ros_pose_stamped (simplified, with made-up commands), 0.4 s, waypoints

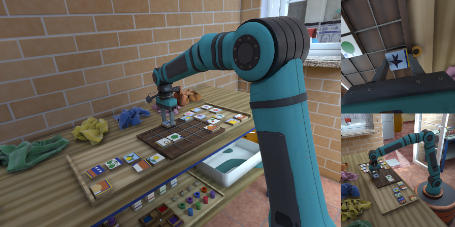R 761 -85 59, 0 0 -100, 100 8 0, 53. Camera -20 380 457, 79 -49 -37, -55 -83 -9
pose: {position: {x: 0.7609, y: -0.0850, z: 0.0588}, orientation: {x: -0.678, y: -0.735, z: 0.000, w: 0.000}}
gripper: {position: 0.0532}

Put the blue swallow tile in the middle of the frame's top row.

pose: {position: {x: 0.7605, y: -0.0849, z: 0.0484}, orientation: {x: -0.678, y: -0.735, z: 0.001, w: 0.001}}
gripper: {position: 0.0434}
